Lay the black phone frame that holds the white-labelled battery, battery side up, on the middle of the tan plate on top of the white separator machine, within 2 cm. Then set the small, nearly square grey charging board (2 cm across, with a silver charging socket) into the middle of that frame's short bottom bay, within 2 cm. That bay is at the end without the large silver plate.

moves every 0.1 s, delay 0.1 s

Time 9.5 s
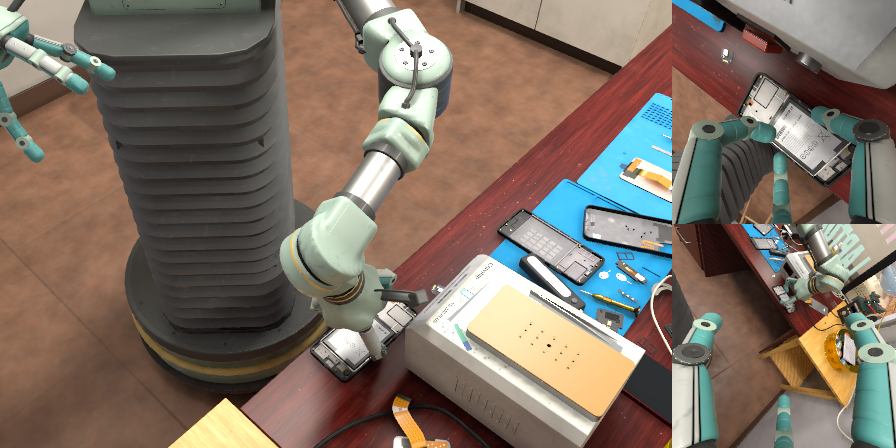C547 R419627422574562474474489404142t500418647i571541647m429541647e326639449 L512698388526593527530518406052t500543647i515491629m467475644e527627435

L500493502t500484496i498501498m513516495
Li498501498m513518494
hold
L499497501
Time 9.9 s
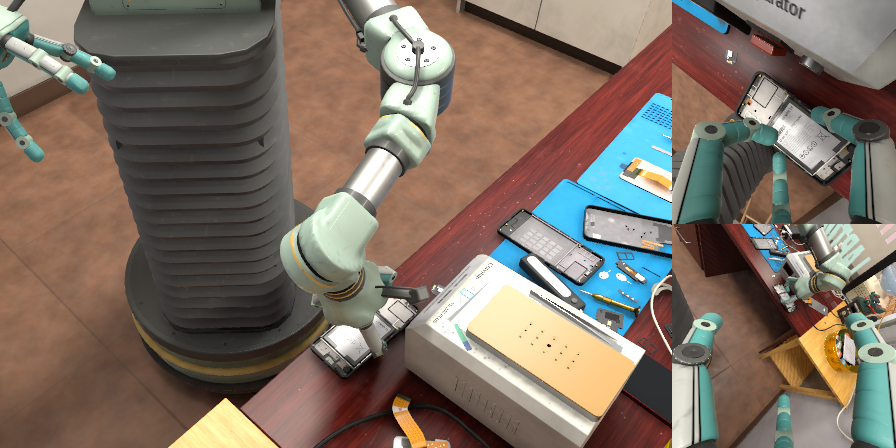C547 R419627422574562474474489404142t500418647i571541647m429541647e326639449 L512697388526593527530519407051t500543647i513492627m467474644e527626435

Lm512519494
hold
L500498501i500500501m511520495
hold
L500494501
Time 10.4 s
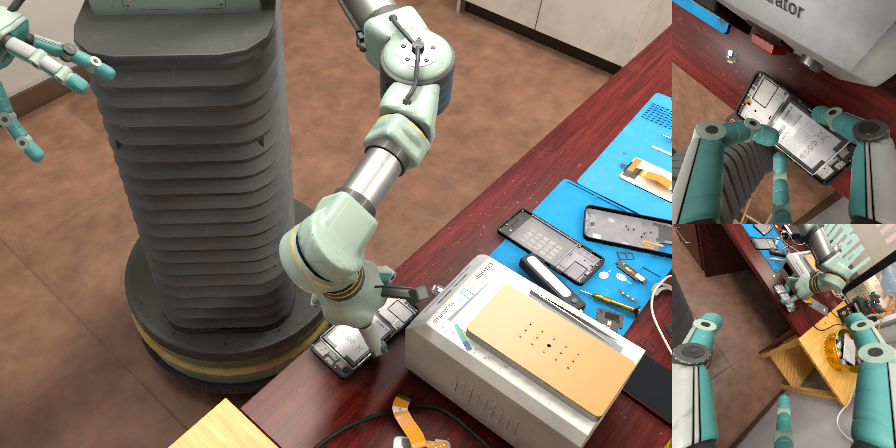C547 R419627422574562474474489404142t500418647i571541647m429541647e326639449 L512697388526593527530519407051t500544647i513492627m467475644e527626434

L500488501
L500476501
L500463502
L500450502m511520495
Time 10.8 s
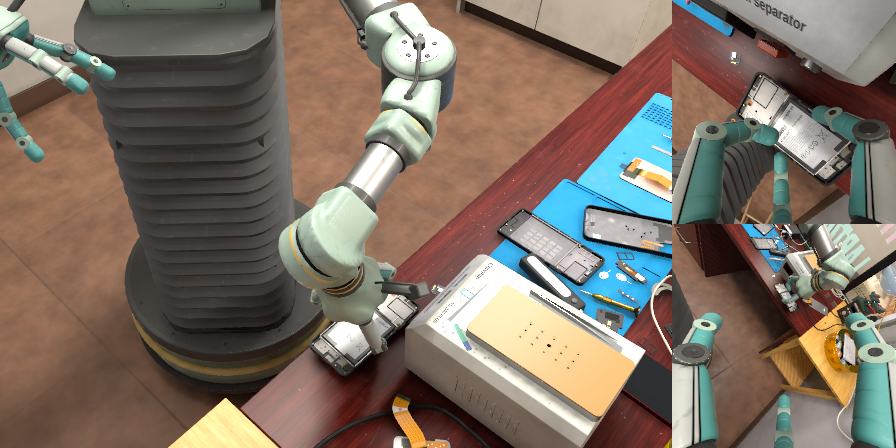C547 R419627422574562474474489404142t500418647i571541647m429541647e326639449 L512693388526593527530519406051t500544647i513492627m466476645e528624434

L500439502
L501433501
L502431501500501500500
L507438498500506501500
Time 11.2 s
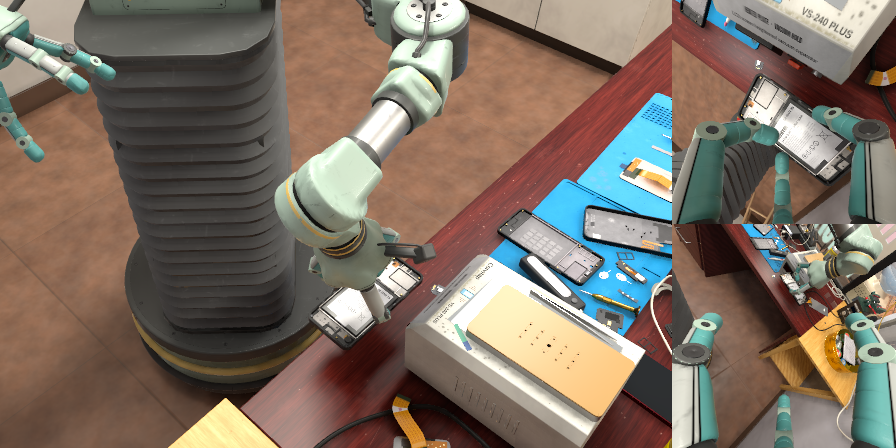C547 R419627422574562474474489404142t500418647i571541647m429541647e326639449 L512674388526593527530518406052t500544647i513492627m465477645e530611435

L515450494500513501500
L522468490500519501500
L525483488500522500500
L526493488500523500500
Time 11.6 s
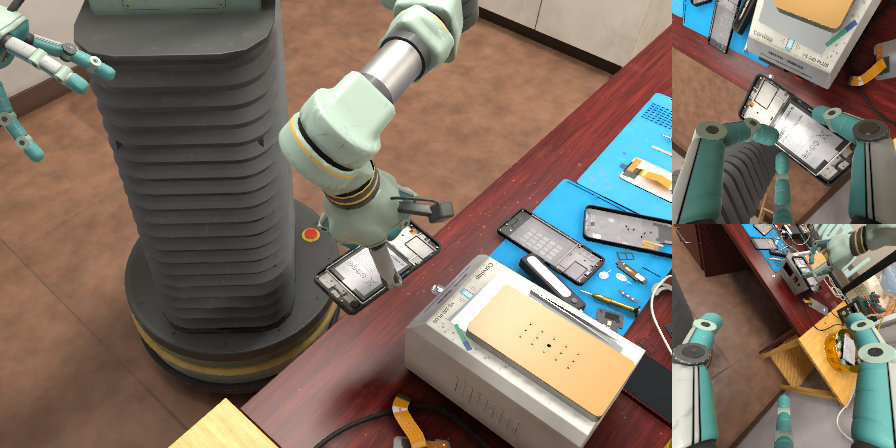C547 R419627422574562473474489404142t500418647i571541647m429541647e326639449 L516656386528593523518518403052t500544647i513492627m464477645e531597436

L527497488500523499500
L527498488500523500500
L527499488500523500500
L526499488499523500500
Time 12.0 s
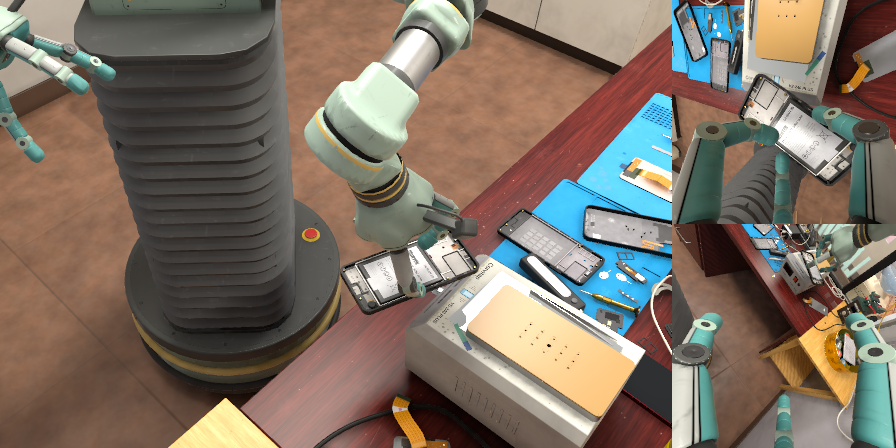C547 R419627422574562474474489404142t500418647i571541647m429541647e326639449 L526655381534593515490519402052t500544647i513492627m464477645e533595438

L527499489499523500500
L527498489499523500500
L527498489500523500500
L527498488500523500500
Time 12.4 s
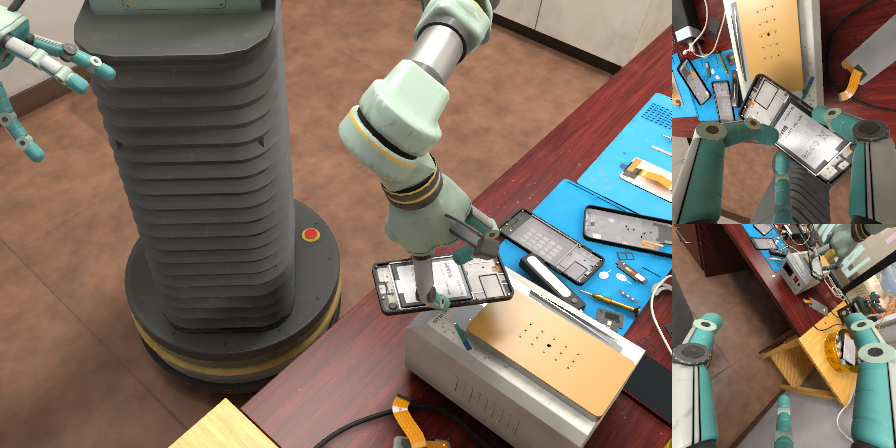C547 R419627422574562474474489404142t500418647i571541647m429541647e326639449 L535655376536593504463519409052t500544647i513492627m464477645e537595440

L527498488500524500500
L527498488499523500500
L526498488499523500500
L526498488499523500500
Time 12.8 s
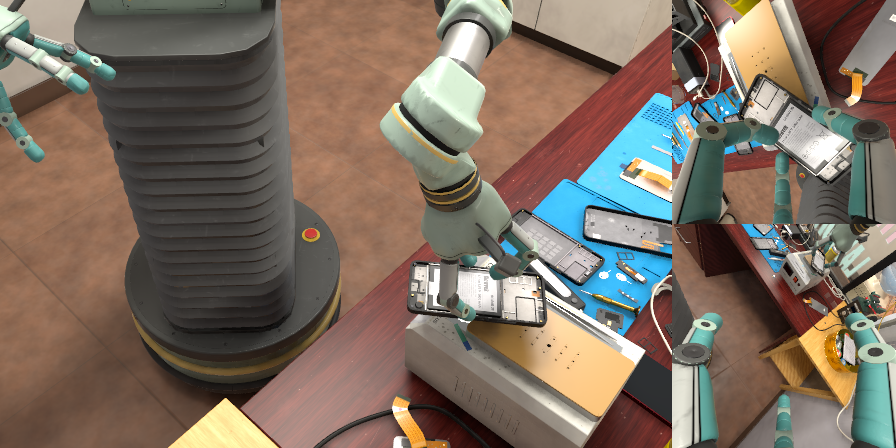C547 R419627422574562474474489404142t500418647i571541647m429541647e326639449 L545655370536593494439519423052t500544647i513492627m464477645e542596443

L527498488500523500500
L527499489500523500500
L527499489499523500500
L525503489499522500500
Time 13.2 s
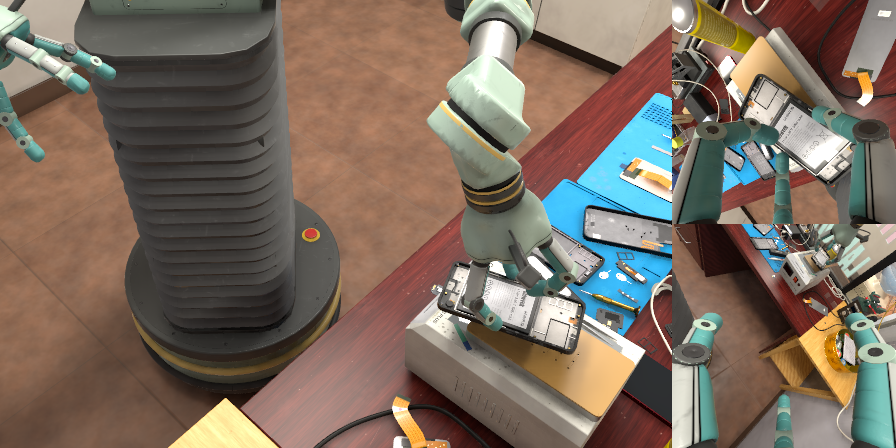C547 R419627422574562474474489404142t500418647i571541647m429541647e326639449 L554655365533593484420519444052t500544647i513492627m464477645e545598445

L523509491499520499500
L517515493499515499500
L510516496499509499500
L503513499
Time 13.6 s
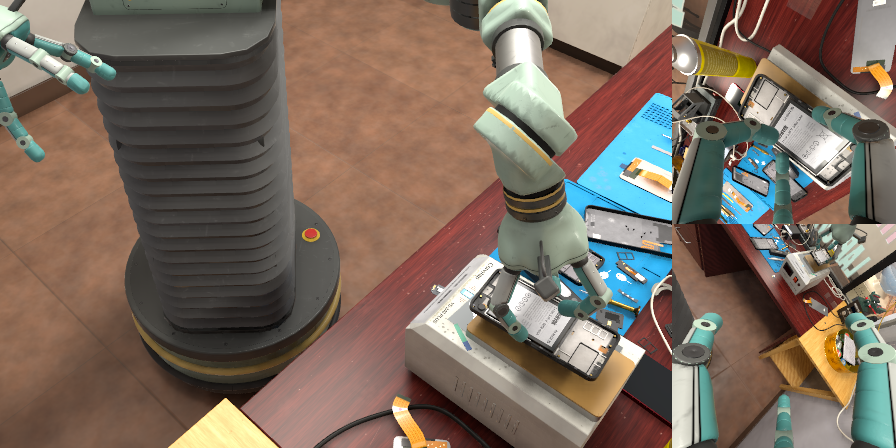C547 R419627422574562473474489404142t500418647i571541647m429541647e326639449 L562658361528593476408519465052t500544647i513492627m464477645e548601446

Lt500482495m514518495
hold
hold
hold
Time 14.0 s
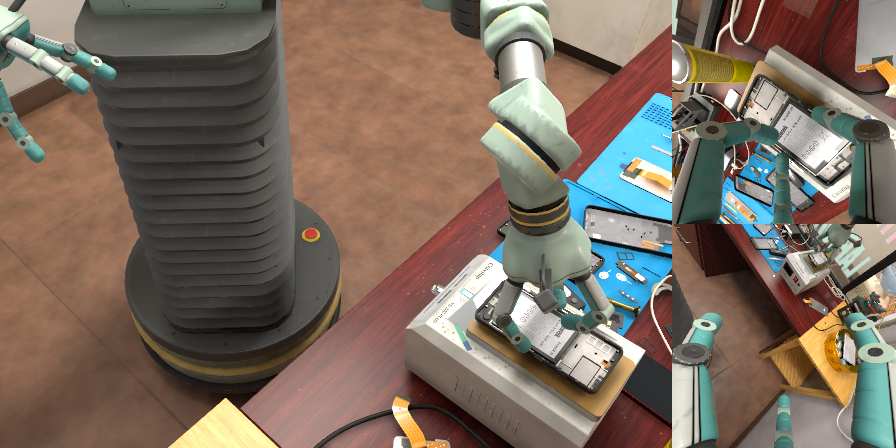C547 R419627422574562474474489404142t500418647i571541647m429541647e326639449 L563662360528593475407519468052t500543647i513492627m464476645e548604446

hold
hold
L498498502
hold
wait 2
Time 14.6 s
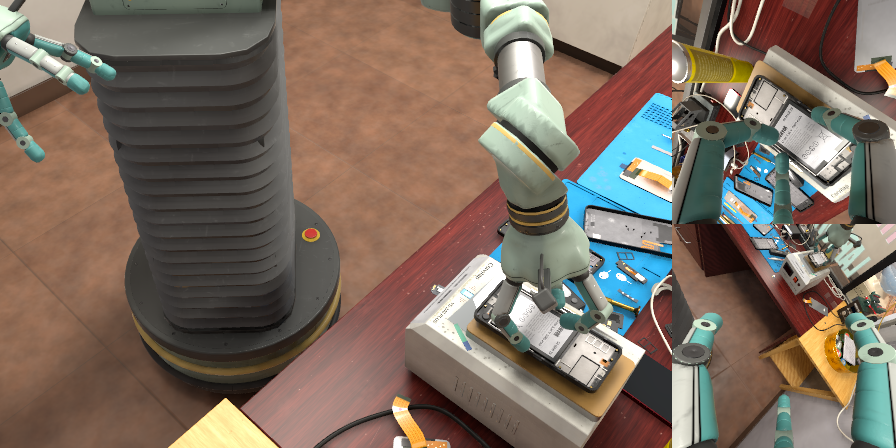C547 R419627422574562474474489404142t500418647i571541647m429541647e326639449 L563662360528593475407519468052t500543647i513492627m464476646e548604446

hold
L500499500500501500500
L501500498
L501502497
L500503499500501500500
L499503501
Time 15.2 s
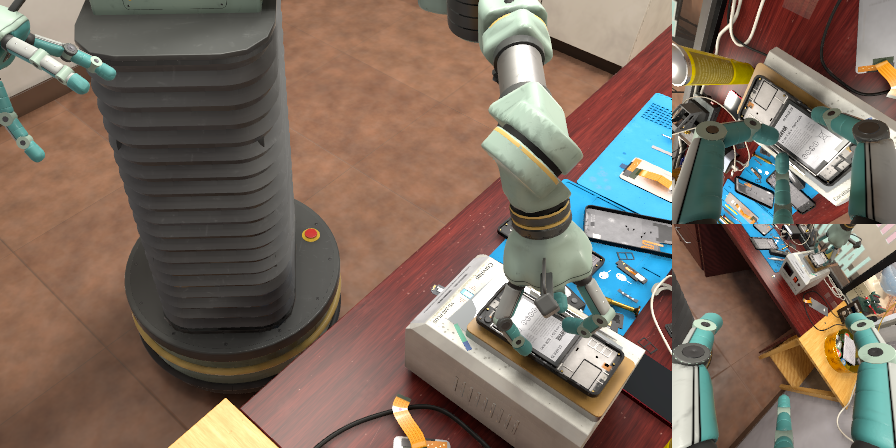C547 R419627422574562474474489404142t500418647i571541647m429541647e326639449 L564663359528593475407519468052t500543647i513492627m464476646e547604445

L499503502
L499504502
L499505502
L499505502
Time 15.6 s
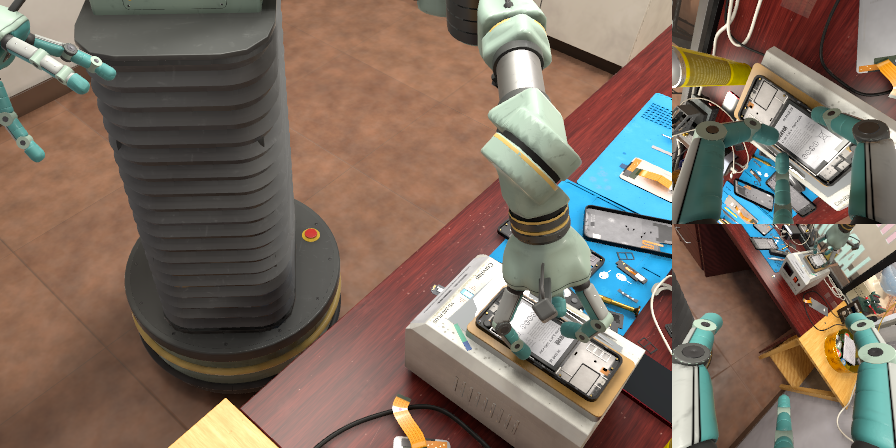C547 R419627422574562474474489404142t500418647i571541647m429541647e326639449 L564665359527593474407519469052t500543647i513492627m464476646e547605445

L499498502
hold
Lm516519494
hold
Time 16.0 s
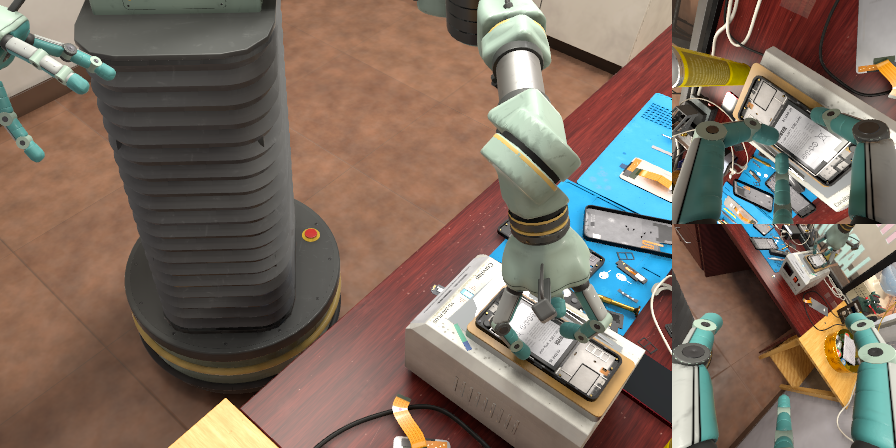C547 R419627422574562474474489404142t500418647i571541647m429541647e326639449 L564665359527593474407519469051t500542646i513492627m463476646e547606445

hold
hold
Lt500489497m513512496
Lt500497499m503504499
Lt500501500i501500500m499500501
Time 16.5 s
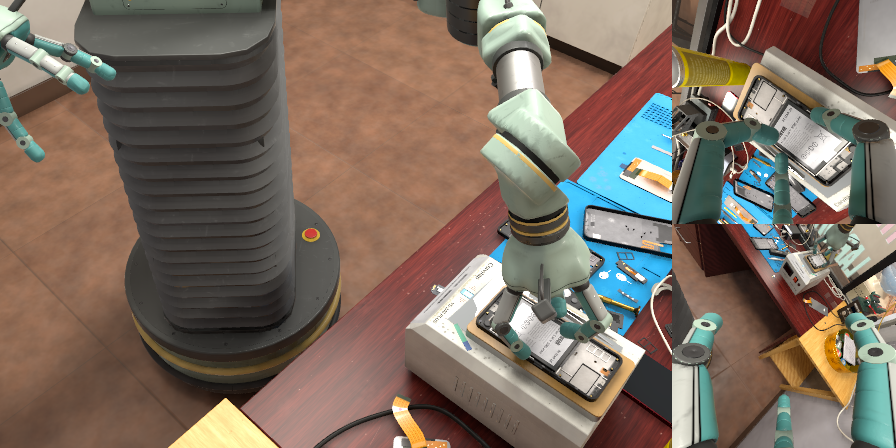C547 R419627422574562474474489404142t500418647i571541647m429541647e326639449 L564665359527593474407519469051t500542646i513492627m464475646e547605445

Lt500503501i502499500m497499501
Lt500504501i504498500m496498500
Lt500506502i505497501m495497500
Lt500517501i514492509m492497500
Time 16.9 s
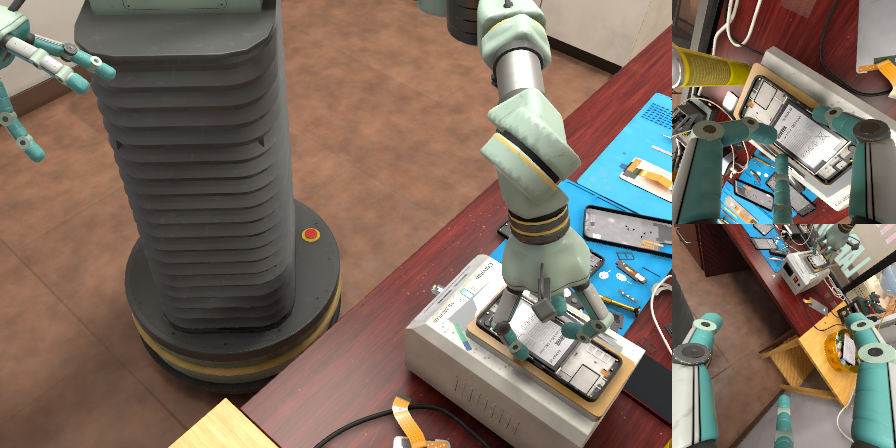C547 R419627422574562473474489404142t500418647i571541647m429541647e326639449 L564664359527593474407519469057t500545647i515491627m461474646e547605445

Lt500518500i518490517m493499500
Lt500514499i524486516
Lt500505499i517490508
Lt500500499i513493503
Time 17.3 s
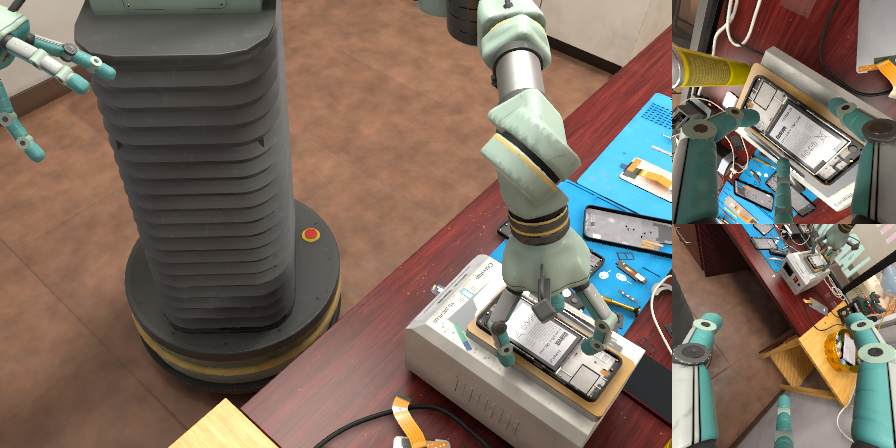C547 R419627422574562474474489404142t500418647i571541647m429541647e326639449 L564665359527593474407519469091t500564647i537478645m454472646e547605445

Lt500497499
Lt500495500i504498501
Lt500494500
Lt500494500
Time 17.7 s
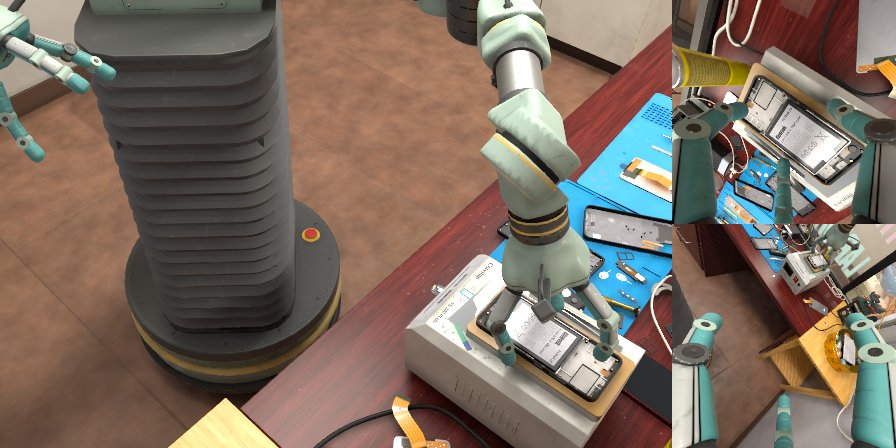C547 R419627422574562474474489404142t500418647i571541647m429541647e326639449 L564665359527593474407519469096t500561647i546474646m453473646e547605445

Lt500495500
L500497502
L499490502500501500500
L497482505501503500500t500496500i495502500m504503500
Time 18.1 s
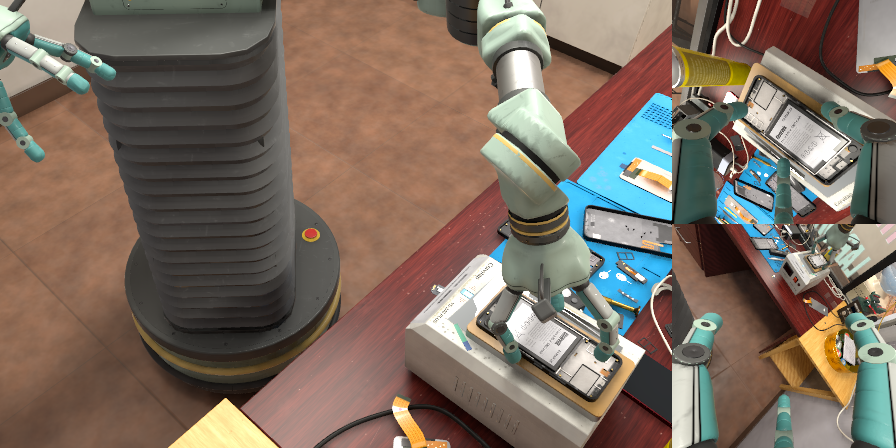C547 R419627422574562474474489404142t500418647i571541647m429541647e326639449 L564664359527593474407519469092t500555647i547473647m453473646e547605445

L491475513502508499500t500490500i489506498m510507498
L485475525504513498500t500489499i490506497m511507497
L479483536506518497500t500489494i490506492m511506493
L475494544507520496500t500489490i488507488m512507488
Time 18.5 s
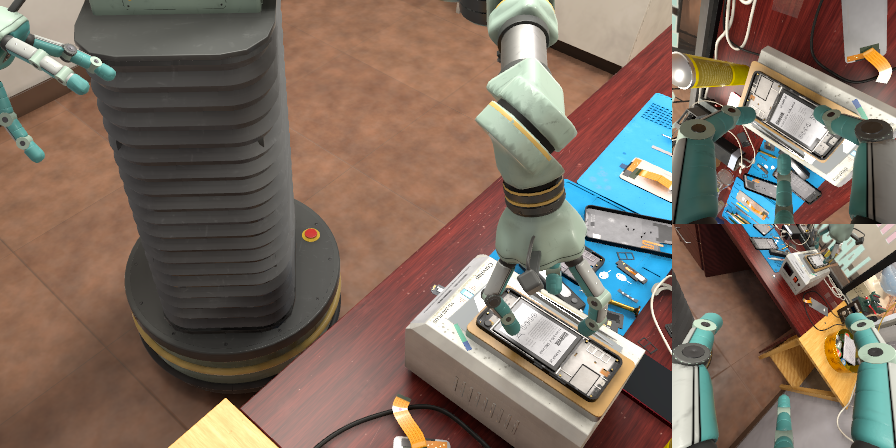C547 R419627422574562474474489404142t500418647i571541647m429541647e326639449 L560657364526593474404521480070t500544646i537479644m463479644e551601449

L472502547507521496500t500488488i490506490m510506490
L472505548507522496500t500489492i491505494m509505494
L471505548507522497500i492505498m508505498
L471505548507522497500i489506499m511506499
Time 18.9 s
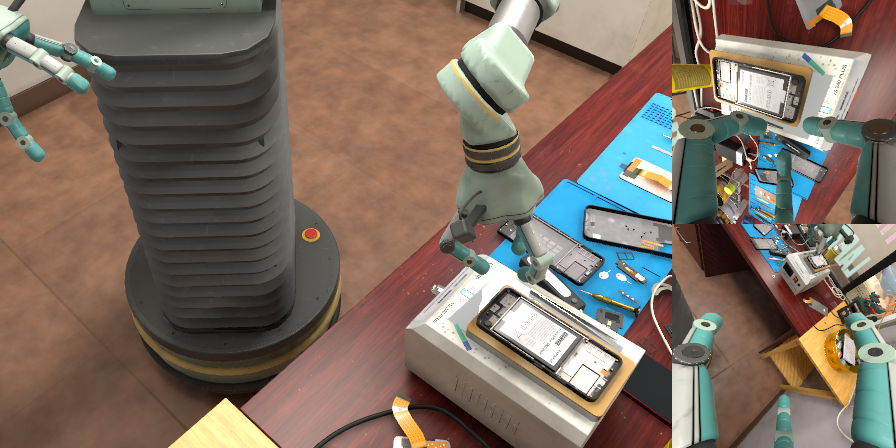C547 R419627422574562474474489404142t500418647i571541647m429541647e326639449 L551658380525594475404527507040t500529634i524486633m476486633e561597460

L472506547507522497500t500497499i489506500m511506500
L473509545507522496500t500494499i490506500m510506500
L475514542507522496500t500491500i495503500m505503500
L478519538507522497500t500488500i496502500m504502500
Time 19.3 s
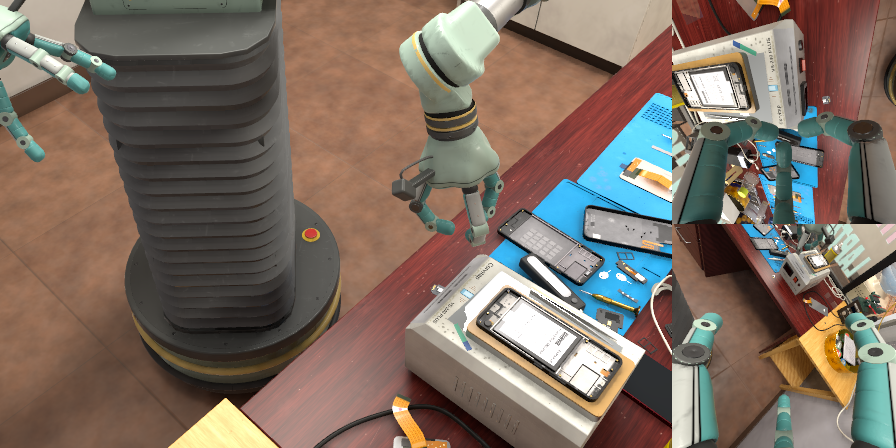C547 R419627422574562474474489404142t500418647i571541647m429541647e326639449 L542660396523594476411530535018t500524633i512493633m488493633e567597468

L482528532506521497500t500489500
L487535524506521497500t500500499i496502498m504502498
L493541515505518497500t500499497i493504495m507504495
L498543508504515498500t500499499i499501499m501501499
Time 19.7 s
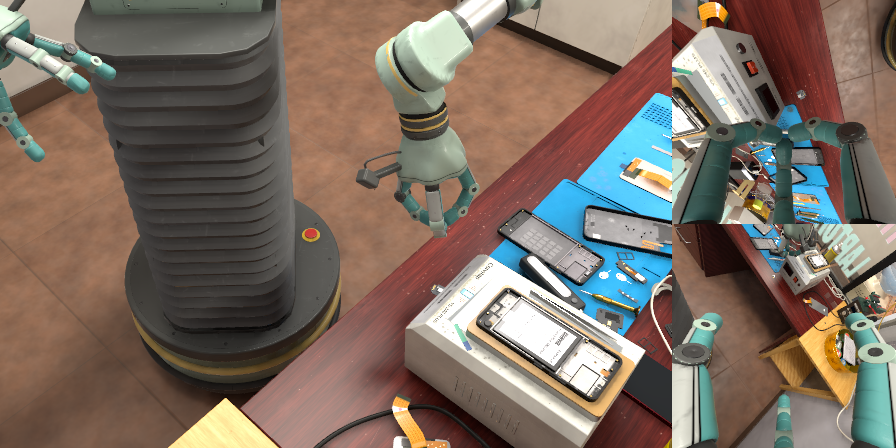C547 R419627422574562474474489404142t500418647i571541647m429541647e326639449 L536671407521595477425530558007t500515632i508495632m492495632e570600472

L502542503503512499500t500494499i497502498m503502498
L503539500502509499500t500493498i494503496m506503496
L504535498501507499500i494503495m506503495
L504531497501505499500t500501502i503498502m497497502
